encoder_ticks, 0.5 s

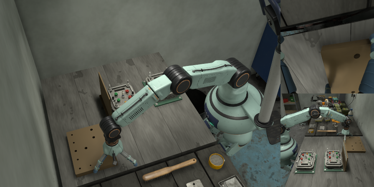R joints -10 56 51 -1 64 51, 637 116 9, -1 0 -100, 76 -65 -1, 142, tips 0 -109 127, 96 52 129, -95 58 128. Torso joints 238. Base. Camera 791 884 1287, -24 -64 -73, -94 34 1
1937,2689,2627,2033,2776,2625,142,0,-109,127,96,52,129,-95,58,128,238,0,0,2048

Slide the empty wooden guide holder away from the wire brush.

2012,2678,2649,2045,2765,2548,142,0,-109,127,94,60,127,-91,59,129,238,0,0,2048
